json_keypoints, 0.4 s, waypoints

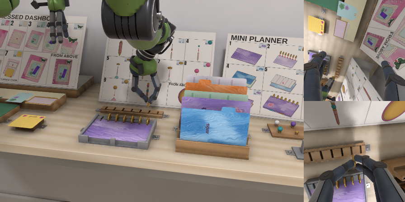R 602 -126 71, 11 -14 -98, 12 -98 15, 0, tips 0 -7 144, 12 7 146, -12 8 146. L 636 217 247, 0 -9 -100, 93 36 -3, 126, tips 0 75 145, 12 -74 147, -12 -74 147. Base. Camera -339 -434 434, 89 28 -35, 31 -95 3
{"right": {"points": [589.1, -108.9, 188.8, 601.1, -116.1, 69.1, 603.5, -135.7, 72.2], "thumb": [0.0, -7.4, 143.8], "index": [11.5, 7.2, 146.3], "middle": [-11.5, 7.9, 145.9]}, "left": {"points": [635.8, 227.6, 366.2, 703.8, 243.2, 244.2, 567.5, 190.8, 249.1], "thumb": [0.0, 75.2, 145.4], "index": [11.5, -74.1, 146.5], "middle": [-11.5, -74.1, 146.5]}, "base": [0.0, 0.0, 0.000]}

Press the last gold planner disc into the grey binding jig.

{"right": {"points": [510.5, -15.5, 193.3, 522.4, -22.7, 73.6, 525.0, -42.3, 76.8], "thumb": [0.0, 18.3, 127.1], "index": [11.5, -15.3, 133.9], "middle": [-11.5, -14.5, 133.6]}, "left": {"points": [635.7, 227.9, 366.2, 703.8, 243.5, 244.3, 567.5, 191.1, 249.0]}, "base": [0.2, 0.5, 0.000]}
